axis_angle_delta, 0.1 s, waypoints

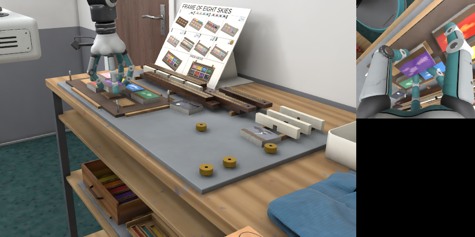R 429 177 69, 5 -1 -100, 100 -1 5, 58, tips 0 -37 147, 90 -29 145, 22 31 146, -21 30 147, -95 -31 143. Base. Camera -13 -855 369, 51 78 -36, 83 -55 0

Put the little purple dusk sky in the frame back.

position: 0.2 1.5 -1.2; rotation: 0.83 0.02 0.56 0.9; gripper: 4.4; thumb: 0.0 0.9 -0.3; index: 0.0 0.0 0.0; middle: -0.3 -0.6 -0.2; ring: 0.3 -0.7 -0.2; little: -0.5 -0.2 -0.4
base: 0.0 0.0 0.0
